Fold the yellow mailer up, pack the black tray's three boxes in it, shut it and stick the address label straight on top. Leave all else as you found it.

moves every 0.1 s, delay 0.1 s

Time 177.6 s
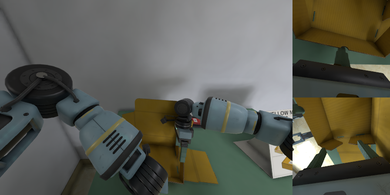C528 R537611317497597476513524596094e598549282 L503619297504594534599500487000e441523299

R501520499515500498492
R502519501511500498500
R502519503507500499486 L497501501499499500500
R501520502505500499500 L479498495494499501500
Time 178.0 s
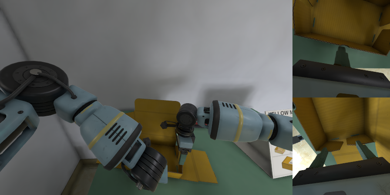C528 R537614319499600496513504599075e602547279 L503618299504594533599500488000e439523298

R500520501503500499505 L459494490488500502500
R496520500 L447494496486500501500
R492521500500500500506 L446497507487500501500
R489521501 L446498513487500502500e441502485
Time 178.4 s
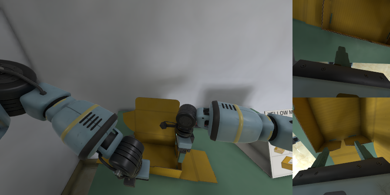C528 R536614320500600500513500599081e600547280 L483616298503599516599499488000e415522296

R490522501 L448498514488500502500e446504482
R495521500 L450499518490500502500e446517482
L452502523492500502500
L457505530495500501500e464522485
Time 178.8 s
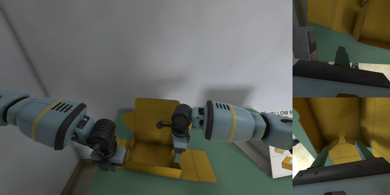C528 R532614321500600500513500599081e598547282 L461615305501600501599500488000e393527288

R502520498 L460508536e471522487
L461511539e479519490
L462511539500500501500
L463511538
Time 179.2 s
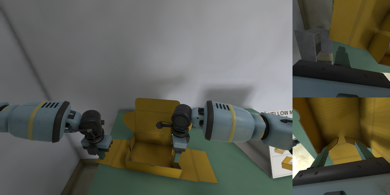C528 R532614321500600500513500599081e598547282 L443619321500600499599499488000e383536283

L466513536
L478523529
L492531521
L500528511e506520508
